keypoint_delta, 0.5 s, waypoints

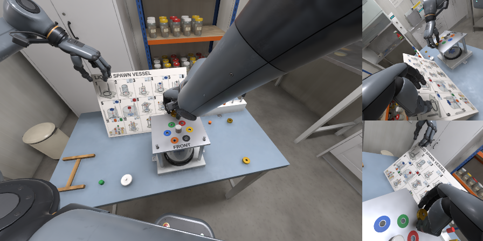R -29 342 347, -3 100 3, -58 -5 81, 28, tips 11 23 123, 25 66 125, 6 69 125, -14 42 56. L -330 259 461, 0 100 0, -99 0 -17, 40, tips 16 -18 123, 26 -75 125, 6 -75 125, -13 -40 67. Base. Head 10 48. Camera 540, 0 74 67, 100 0 0

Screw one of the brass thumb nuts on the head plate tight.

R501501502518501512474500476t505498501i501505500m500503500r500497510 L501500500495500500504500501t500501500i500500500m500500500r500500500 B500500500
